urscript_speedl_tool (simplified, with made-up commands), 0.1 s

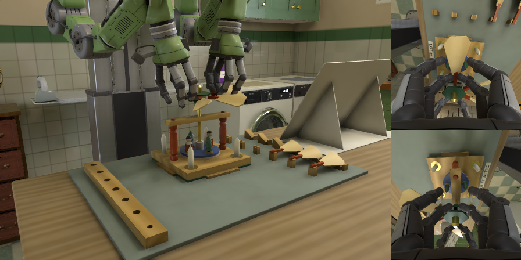R -38 119 770, 21 97 14, -54 -1 84, 47, tips 18 -31 146, 18 32 147, -18 14 146, -18 -15 146. L 68 114 839, -12 99 0, 60 7 -80, 40, tips 18 28 146, 18 -28 147, -18 -10 145, -18 10 145. Base. Camera 309, 0 25 97, 100 1 0

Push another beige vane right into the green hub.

right: speedl(in_tool([0.005, -0.003, -0.001, 0.00, 0.00, 0.00]), a=5)
right: rq_move(160)
right: set_thumb([0.000, 0.000, 0.000])
right: set_index([0.000, 0.000, 0.000])
right: set_middle([0.000, 0.000, 0.000])
right: set_ring([0.000, 0.000, 0.000])
left: speedl(in_tool([0.000, 0.000, 0.000, 0.00, 0.00, 0.00]), a=5)
left: rq_move(170)
left: set_thumb([0.000, 0.000, 0.000])
left: set_index([0.000, -0.017, 0.000])
left: set_middle([0.000, -0.017, 0.001])
left: set_ring([0.000, 0.014, 0.001])
set_base([0.000, 0.000, 0.00])
